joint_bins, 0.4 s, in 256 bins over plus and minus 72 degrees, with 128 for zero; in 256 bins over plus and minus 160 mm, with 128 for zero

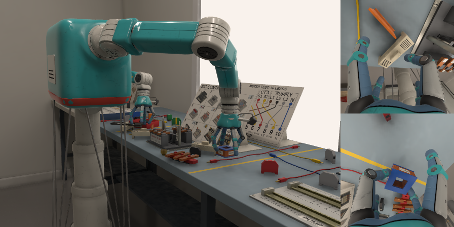R joints 66 72 -93 103 83 -59 -116, 416 -372 76, 0 0 -100, -96 30 0, 54, tips 0 -25 123, 77 0 121, 0 42 123, -76 0 122. L joints 45 58 -65 122 -107 74 41, 317 196 84, -10 -22 -97, 88 -47 1, 70, tips 0 29 123, 76 0 122, 0 -55 123, -76 0 122. Torso joints 542. Base. Camera -297 -1329 381, 44 88 -15, 89 -45 0

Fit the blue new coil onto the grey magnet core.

140 111 130 139 125 116 159 79 128 128 128 128 128 128 128 128 128 128 128 128 128 128 128 129 129 128 128 142 128 128 128 128 128 128 128 128 128 128 128 128 125 128 128 128
